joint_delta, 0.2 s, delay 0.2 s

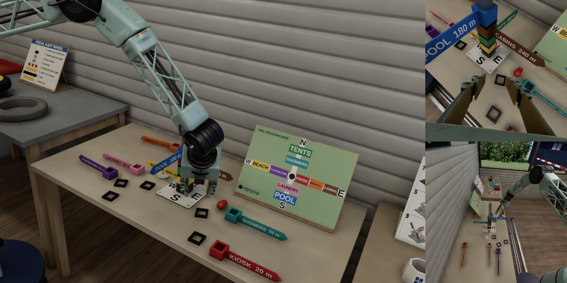R joints 74 67 73 35 56 50, 426 -822 132, 41 28 -87, 54 -84 -2, 66. Torso joints 239. Camera -446 -1371 839, 78 45 -44, 53 -84 8

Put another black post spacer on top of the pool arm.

R521566467629519437500
